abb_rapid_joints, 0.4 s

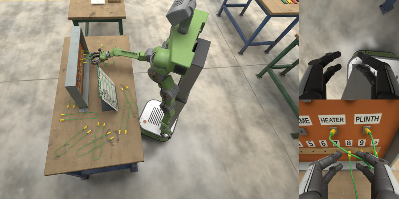R joints -13 15 24 52 50 -30 53, 760 29 958, 82 48 -31, 51 -86 0, 33, tips 18 -25 146, 18 25 147, -18 25 147, -18 -25 147. L joints -17 -40 20 19 -1 -19 -153, -147 275 491, -27 11 -96, 96 1 -27, 40, tips 18 28 147, 18 -28 147, -18 -28 147, -18 28 147. Torso joints 750. Base. Camera -42 848 2112, 12 -48 -87, -93 -37 8
T_ROB_R: MoveAbsJ [-12.5,15.4,23.9,51.8,49.9,-30.1,52.7], vmax, fine, tool0;
T_ROB_R: g_MoveTo 33.3;
T_ROB_R: Set_thumb [18.4,-24.7,146.4];
T_ROB_R: Set_index [18.4,24.7,146.6];
T_ROB_R: Set_middle [-18.4,25.1,146.9];
T_ROB_R: Set_ring [-18.4,-25.5,146.9];
T_ROB_L: MoveAbsJ [-17.0,-39.6,20.2,19.1,-0.8,-19.5,-152.9], vmax, fine, tool0;
T_ROB_L: g_MoveTo 39.9;
T_ROB_L: Set_thumb [18.4,27.8,146.6];
T_ROB_L: Set_index [18.4,-28.0,146.6];
T_ROB_L: Set_middle [-18.4,-28.0,146.6];
T_ROB_L: Set_ring [-18.4,27.9,146.6];
Set_torso [749.9];
Set_base [0.0,0.0,0.0];

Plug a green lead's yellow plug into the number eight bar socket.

T_ROB_R: MoveAbsJ [-13.4,25.7,15.5,44.8,55.4,-25.2,44.1], vmax, fine, tool0;
T_ROB_R: g_MoveTo 23.0;
T_ROB_R: Set_thumb [18.4,-20.7,146.4];
T_ROB_R: Set_index [18.4,18.5,145.6];
T_ROB_R: Set_middle [-18.4,17.6,145.9];
T_ROB_R: Set_ring [-18.4,-17.5,145.9];
T_ROB_L: g_MoveTo 40.3;
T_ROB_L: Set_thumb [18.4,28.0,146.6];
T_ROB_L: Set_index [18.4,-28.4,146.2];
T_ROB_L: Set_middle [-18.4,-28.4,146.2];
T_ROB_L: Set_ring [-18.4,28.3,146.2];
